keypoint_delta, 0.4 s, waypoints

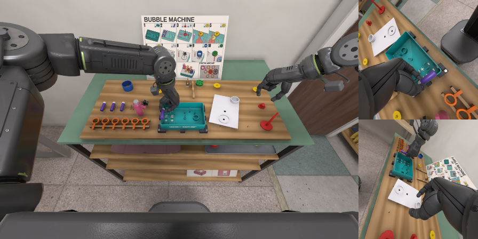R 290 335 334, 0 100 0, -86 0 51, 20, tips 12 17 104, 12 62 105, 6 37 62, -8 34 56, -18 33 50. L -63 435 360, -53 85 0, -85 -53 0, 2, tips 13 -29 104, 14 -50 105, 5 -37 53, -8 -34 48, -18 -34 43. Base. Head 0 54. Camera 523, 0 82 58, 100 0 0

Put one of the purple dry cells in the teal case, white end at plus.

R499500500496499502504500497t500500500i500500500m500500500r500499500l501500499 L520542490494494501486491501t501486495i502515494m500500501r500500501l500500500 B500500501
